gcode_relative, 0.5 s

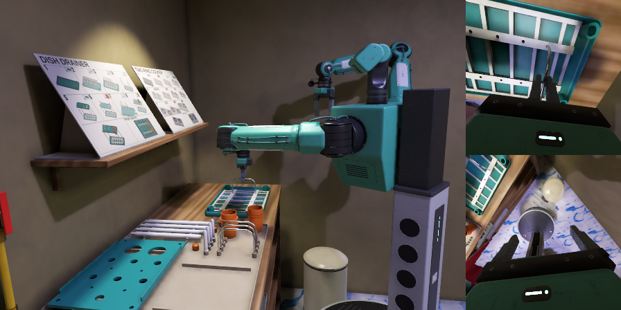R 399 -180 424, 0 0 -100, 0 -100 0, 110. L 680 113 95, 1 0 -100, 59 -81 0, 10. Base. Camera -530 1232 546, 74 -64 -19, -66 -75 -4

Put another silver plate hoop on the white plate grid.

T2 G91 G1 X-2.9 Y2.5 Z32.1
